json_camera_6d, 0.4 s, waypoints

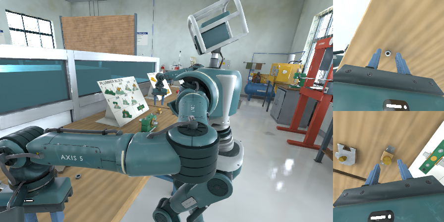R -62 -58 1246, -7 95 31, -95 3 -31, 49. L -268 263 352, -5 95 30, -99 -1 -12, 41. Base. Camera 412, 6 -95 -31
{"right": {"position": [-0.062, -0.058, 1.246], "rotation": [0.300, 0.316, -0.900, -0.951, 0.030, -0.307], "gripper": 0.049}, "left": {"position": [-0.268, 0.263, 0.352], "rotation": [0.106, 0.304, -0.947, -0.993, -0.015, -0.116], "gripper": 0.041}, "base": [0.000, 0.000, 0.000]}

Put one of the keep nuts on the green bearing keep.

{"right": {"position": [-0.062, -0.058, 1.245], "rotation": [0.300, 0.316, -0.900, -0.951, 0.030, -0.307], "gripper": 0.049}, "left": {"position": [-0.270, 0.279, 0.366], "rotation": [0.098, 0.304, -0.948, -0.994, -0.018, -0.108], "gripper": 0.041}, "base": [0.000, 0.000, 0.000]}
